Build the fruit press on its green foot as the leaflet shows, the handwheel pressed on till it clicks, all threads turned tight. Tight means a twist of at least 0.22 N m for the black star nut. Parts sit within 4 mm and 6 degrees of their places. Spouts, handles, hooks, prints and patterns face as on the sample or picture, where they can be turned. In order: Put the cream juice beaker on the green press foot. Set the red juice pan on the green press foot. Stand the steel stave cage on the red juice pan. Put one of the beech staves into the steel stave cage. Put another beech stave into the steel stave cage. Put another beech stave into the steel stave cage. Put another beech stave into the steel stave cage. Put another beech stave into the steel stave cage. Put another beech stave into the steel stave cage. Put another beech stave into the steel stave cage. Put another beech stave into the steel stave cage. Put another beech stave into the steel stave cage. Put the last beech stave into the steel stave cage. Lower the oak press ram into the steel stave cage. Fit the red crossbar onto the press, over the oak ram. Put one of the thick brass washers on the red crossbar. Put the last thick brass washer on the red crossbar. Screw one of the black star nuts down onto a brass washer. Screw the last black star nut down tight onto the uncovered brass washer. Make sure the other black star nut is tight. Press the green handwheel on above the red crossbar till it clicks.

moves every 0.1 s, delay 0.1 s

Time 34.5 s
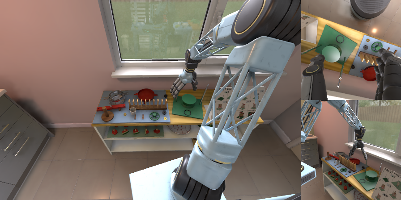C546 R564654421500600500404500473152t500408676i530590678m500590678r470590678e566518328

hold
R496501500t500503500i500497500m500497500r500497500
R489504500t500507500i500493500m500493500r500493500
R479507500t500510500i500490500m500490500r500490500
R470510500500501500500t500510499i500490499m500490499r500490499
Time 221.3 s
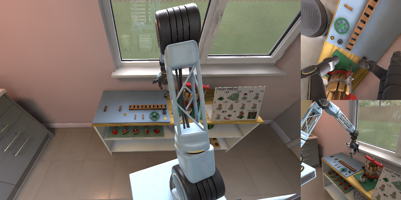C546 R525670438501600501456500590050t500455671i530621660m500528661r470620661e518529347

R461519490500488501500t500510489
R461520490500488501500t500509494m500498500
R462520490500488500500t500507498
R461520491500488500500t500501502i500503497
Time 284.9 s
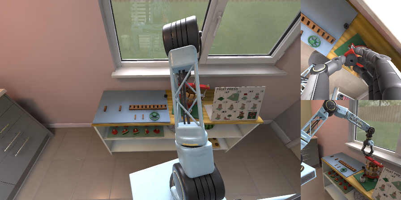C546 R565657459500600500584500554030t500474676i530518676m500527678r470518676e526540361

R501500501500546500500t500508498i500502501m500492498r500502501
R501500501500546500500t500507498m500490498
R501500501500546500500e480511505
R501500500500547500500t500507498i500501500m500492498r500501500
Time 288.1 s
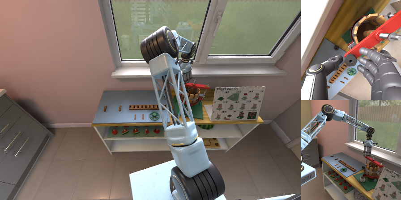C546 R565658459500600500563500423046t500464676i530533678m500534678r470532678e508550366

R500499500500455500500
R500500500500455501500
R500500500500455501500t500501500
R500500500500455500500
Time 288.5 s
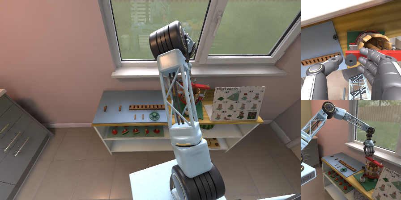C546 R565658459500600500598500481045t500464676i530533678m500533678r470533678e516545364

R500499500500455500500e514493497
R500500500500454500500
R500500500500454500500
R500499499500455500500
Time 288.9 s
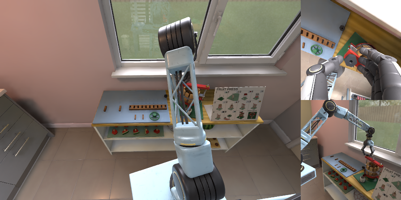C546 R565658459500600500588500548045t500465676i530533678m500533678r470533678e523541362

R500500499500455501500
R500500500500455501500
R501499500500455500500
R500499500500455500500
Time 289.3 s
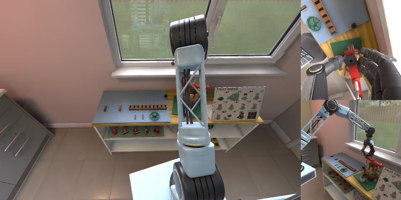C546 R565657459500600500529500596045t500465676i530533678m500533678r470533678e533538360

R499500500500455500500
R500500500500455500500
R500500500500454500500e514499498
R500500500500454500500
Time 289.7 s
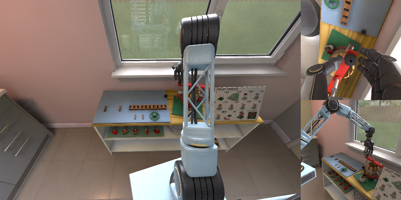C546 R565657459500600500470500595045t500465676i530533678m500533678r470533678e539537359

R500500500500455500500
R501499499499455501500
R500500499499455501500
R500500500500455500500
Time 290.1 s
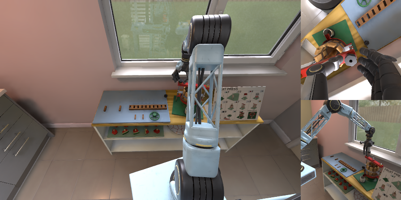C546 R565657459500600500416500554045t500465676i530533678m500533678r470533678e546536358

R500500501501455500500
R500500500500455500500
R500500500500457500500
R499500500500464501500
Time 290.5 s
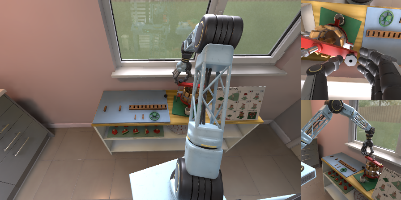C546 R565657459500600500402500482045t500465676i530533678m500533678r470533678e555536356

R500499500500474501500
R501500500500487500500
hold
hold
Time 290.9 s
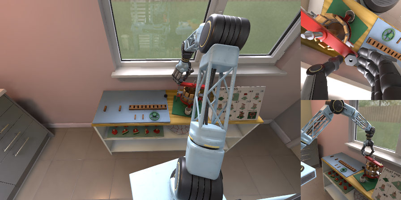C546 R565657459500600500409500458045t500465676i530533678m500533678r470533678e558536356

R500500500
Rt500503500i500498500m500498500r500497500
R500500500500502500500t500506500i500495500m500495500r500495500
R500500500500503500500r500495500
Rt500506500i500495500m500495500r500495500
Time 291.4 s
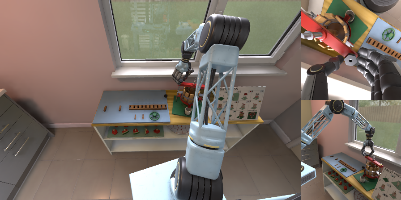C546 R565657459500600500408500460038t500468676i530530678m500530678r470530678e557536356

Rt500505500i500495500m500495500r500495500
Rt500501500i500495500m500495500r500496500
R500500499500504500500t500507498i500498499m500498499r500498499
R500500499500513500500t500516495i500495498m500493498r500494498
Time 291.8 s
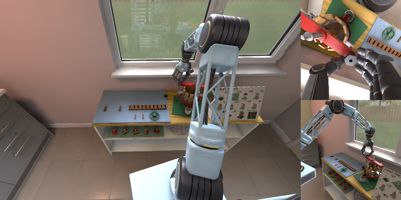C546 R565657459500600500408500461032t500471676i530525678m500527678r470525678e557536356

R500500500500524500500t500524491i500492497m500489497r500491497
R499500500500536500500t500521492m500488497e483499502
R498499500500544500500i500494499m500486496r500494499
R497499500500547500500t500515495i500498500m500487497r500498500
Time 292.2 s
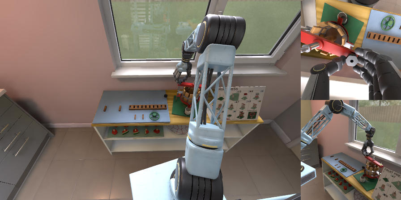C546 R566657459500600500400500495029t500476675i530518675m500528678r470517676e553536357

R497499500500547500500t500511496i500501501m500489497r500501501
R497499501500547499500t500508498i500504501m500491498r500504501
R497500501500547499500t500505499i500505502m500492499r500505502
R498500501500548500500t500504499i500505502m500494499r500505502
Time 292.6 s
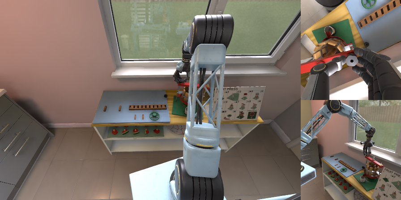C546 R566657459500600500420500560030t500475676i530518676m500528678r470516676e546536358

R498500501500548500500t500504499i500504501r500504501
R499500501500547500500t500503499m500496499
R499500501500547499500i500502500r500502500
R499500501500547500500t500505498i500501500m500495498r500501500
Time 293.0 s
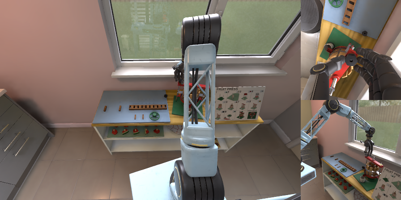C546 R566657459500600500479500598031t500473676i530523677m500527679r470521678e539537359

R499500501500547500500t500508498i500499500m500494498r500499500e479505504
R500500501500548500500t500511496i500497499m500493498r500497499
R500500501500548499500t500513496i500496499m500492498r500496499
R500500501500547499500t500512496
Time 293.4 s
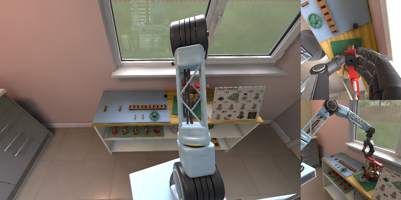C546 R565657459500600500548500588030t500473676i530522677m500527678r470521677e531539361

R500499501500547500500
R501499501500547500500t500510497i500500501r500500499
R501500501500542500500t500508497i500501500m500493498r500501500
R501500501500534499500t500507498
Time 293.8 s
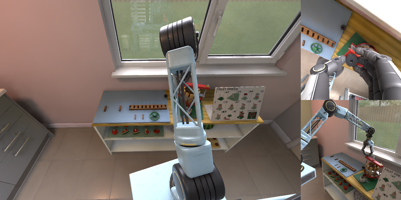C546 R565657459500600500593500536030t500474676i530520677m500527678r470518676e523541362

R501499501500521499500i500501500m500494498r500502501
R501499500500509500500m500493498
Rt500508498m500492498
Rr500499500
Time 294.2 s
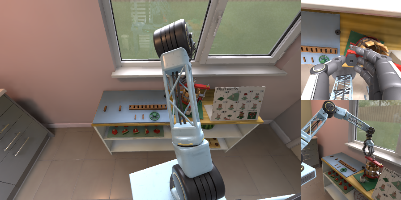C546 R565657459500600500600500503030t500474676i530521677m500528678r470520677e520543363

hold
R502500500500504500500t500519493i500494498m500486496r500494498
R502500500500510500500t500533485i500487495m500478493r500487495
R501500500500518500500t500540478i500483493m500474490r500483493
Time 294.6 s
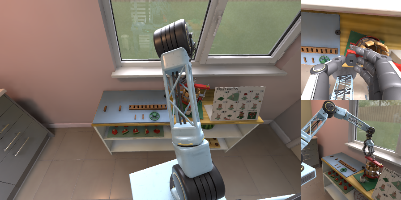C546 R565657459500600500600500501030t500474676i530520677m500527678r470518677e520543363

R502499500500526499500t500538479m500473490r500488495
R504499500500530499500t500537479i500492497m500468488r500492497e486507503
R505499499500531500500t500536481i500497500m500466488e487507503
R505499498501531500500t500535481r500498500
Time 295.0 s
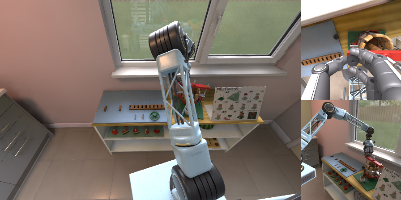C546 R564658459501600500595499467028t500480674i530504670m500531678r470503670e515545364

R505498498500531500500
R505498497500532501500
R505499497500532501500
R505498496500532500500
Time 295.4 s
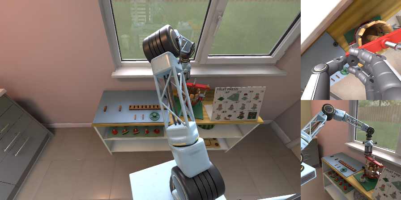C546 R564658459500600500571500429028t500479674i530503671m500531678r470501670e510549365

R505498496500532500500
R505498496501532500500
R504498495500532500500
R504498495500529500500e490508502
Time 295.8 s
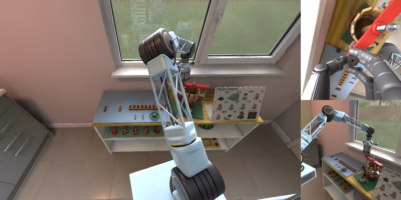C546 R565658460500600500533500405028t500479674i530503671m500531679r470501670e506552366

R505498495500522500500t500537479m500469490e492507502
R506498495500514500500
R506498494500508500500
hold
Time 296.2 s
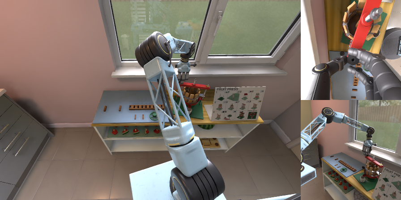C546 R564658460500600500503500400028t500480674i530501670m500531679r470501670e503555368

hold
R504499493
hold
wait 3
R504499493500502500500t500528486m500476493
